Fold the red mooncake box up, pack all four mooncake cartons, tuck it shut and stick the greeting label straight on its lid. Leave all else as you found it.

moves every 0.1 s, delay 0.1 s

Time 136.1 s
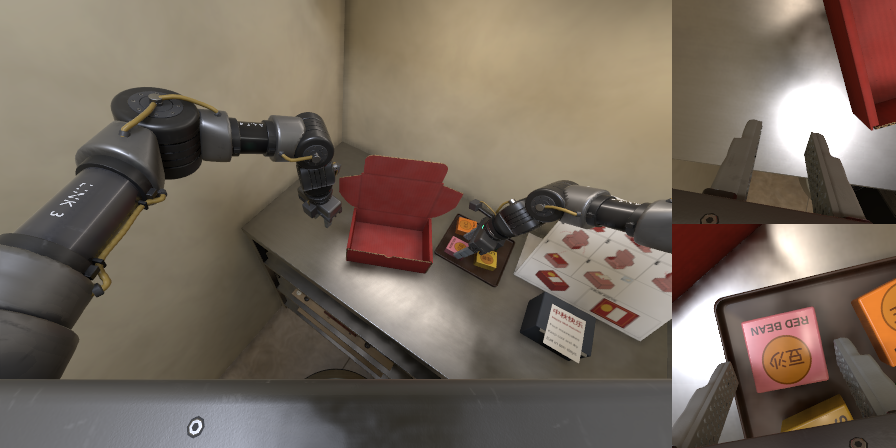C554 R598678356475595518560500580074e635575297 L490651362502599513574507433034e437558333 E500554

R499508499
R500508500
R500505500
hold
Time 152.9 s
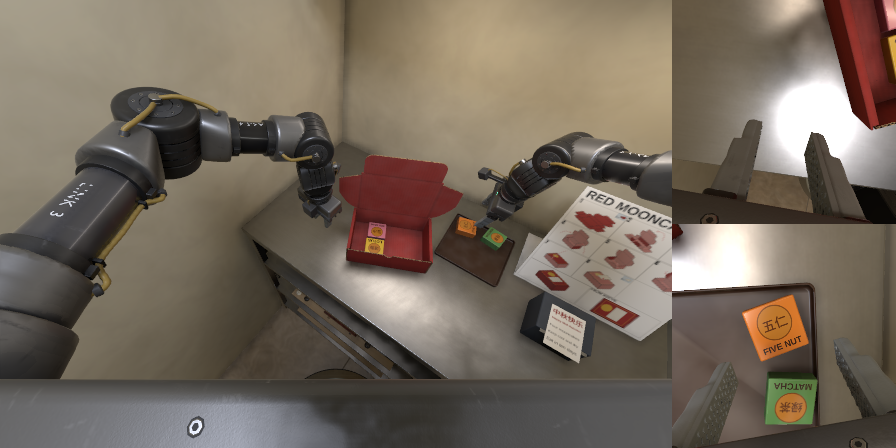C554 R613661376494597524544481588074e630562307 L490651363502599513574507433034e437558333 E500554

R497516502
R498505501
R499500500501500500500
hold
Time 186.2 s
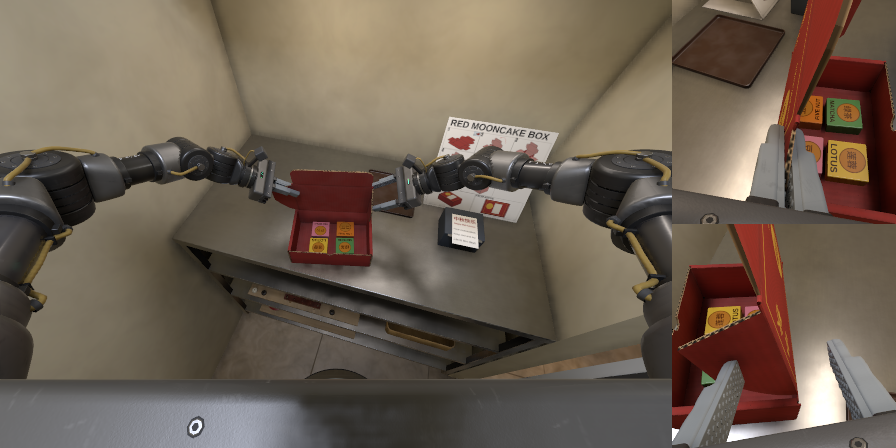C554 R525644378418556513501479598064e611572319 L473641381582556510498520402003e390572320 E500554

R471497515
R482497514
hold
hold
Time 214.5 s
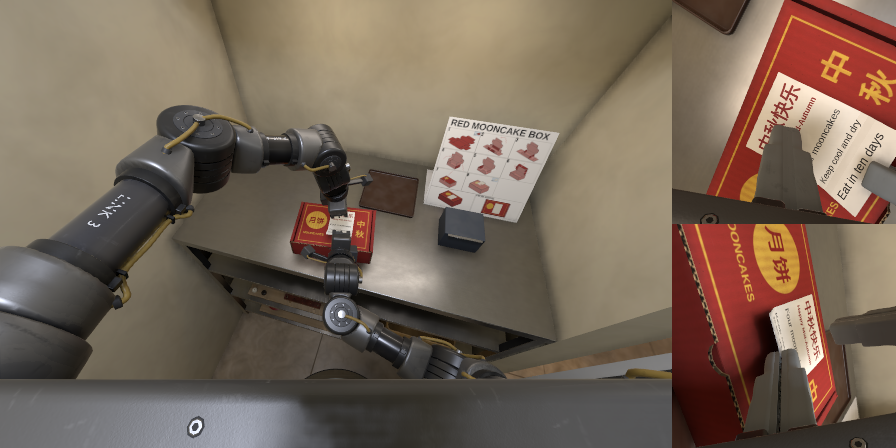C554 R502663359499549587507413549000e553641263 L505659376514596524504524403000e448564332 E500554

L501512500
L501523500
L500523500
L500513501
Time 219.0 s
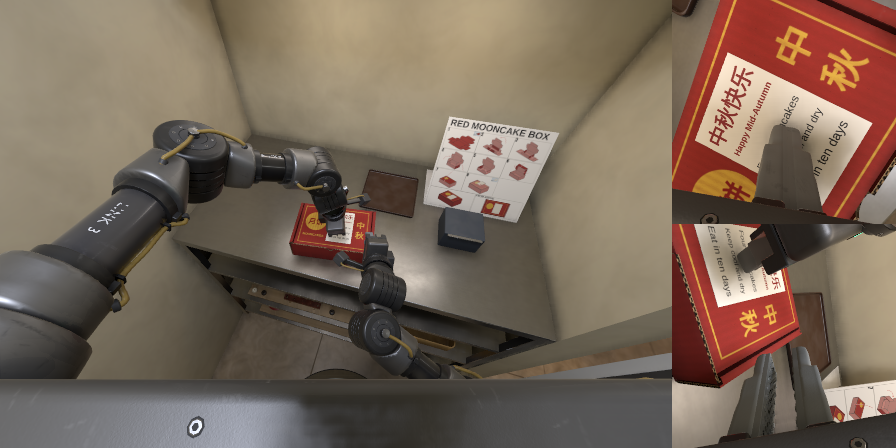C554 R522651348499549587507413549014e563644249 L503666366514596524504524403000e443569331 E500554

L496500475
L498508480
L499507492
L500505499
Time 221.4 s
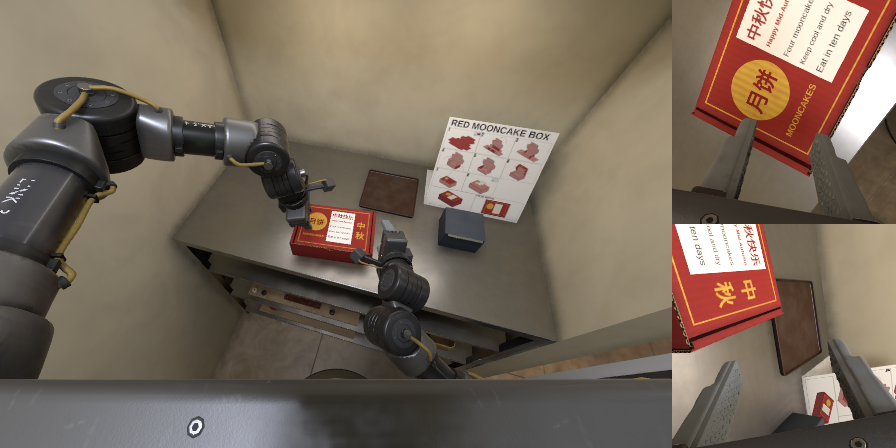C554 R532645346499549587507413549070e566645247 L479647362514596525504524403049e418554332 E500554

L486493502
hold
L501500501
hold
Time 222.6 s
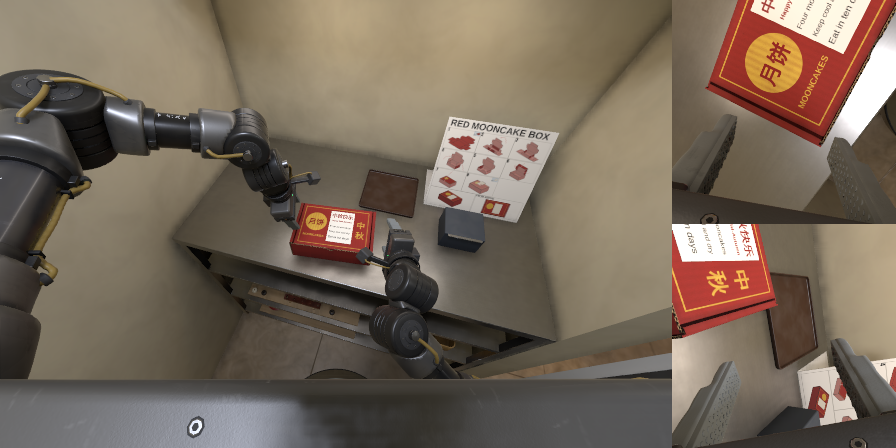C554 R534643346499549587507413549070e567645245 L473643363514596524504523403070e409551330 E500554

hold
hold
hold
hold
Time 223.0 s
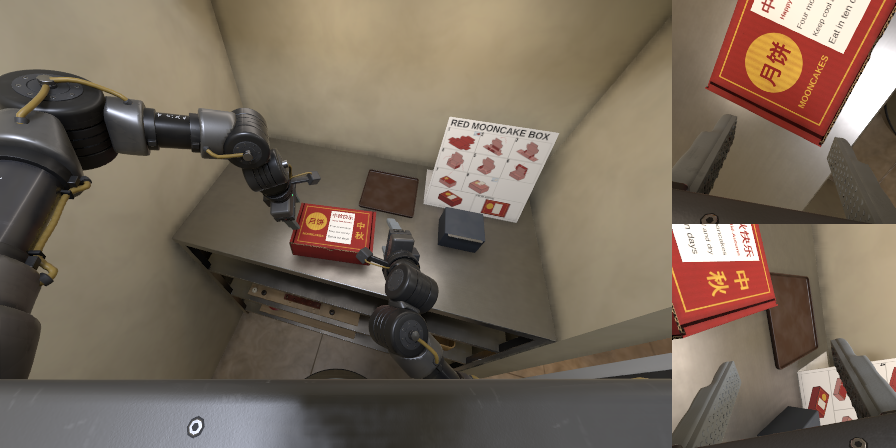C554 R534643346499549587507413549070e566645245 L473643363514596524504523403070e409551330 E500554

hold
hold
hold
hold
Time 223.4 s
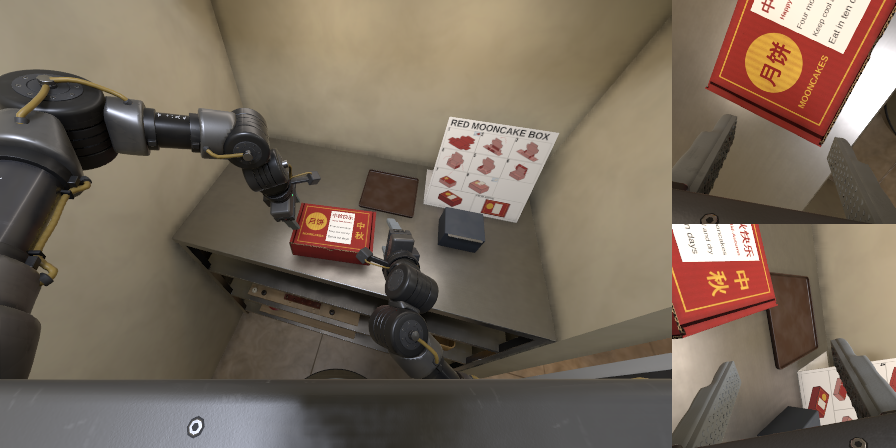C554 R534643346499549587507413549070e566645245 L473643363514596524504523403070e409551330 E500554

done
